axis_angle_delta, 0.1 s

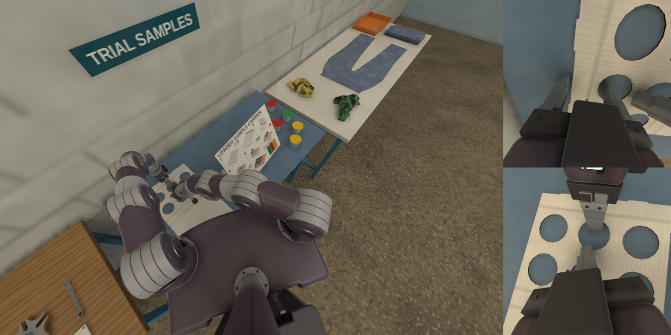R 453 291 21, 43 51 -75, 77 -64 1, 0. L 541 340 13, -1 0 -100, -86 -50 0, 66. Base. Camera 6 -16 919, 45 -14 -88, -30 -95 0

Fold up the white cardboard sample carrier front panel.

right position: -0.1 0.0 -0.3; rotation: -0.10 0.84 -0.54 0.3
left position: -0.2 -0.1 -0.1
base: 0.0 0.0 0.0
